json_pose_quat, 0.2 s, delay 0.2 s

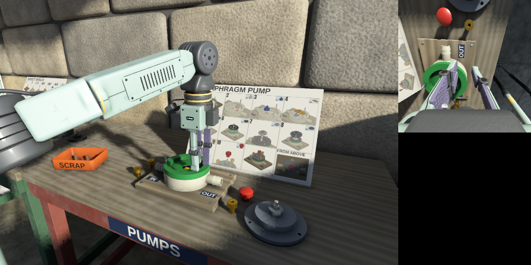R 454 -450 120, 0 1 -100, -100 -9 0, 30. Base. Camera 7 -710 372, 82 47 -33, 49 -87 -1
{"arm": {"position": [0.454, -0.450, 0.120], "rotation": [0.003, -0.737, 0.676, 0.001], "gripper": 0.030}, "base": [0.000, 0.000, 0.000]}

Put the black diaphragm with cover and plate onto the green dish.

{"arm": {"position": [0.459, -0.552, 0.119], "rotation": [0.000, -0.746, 0.666, 0.000]}}
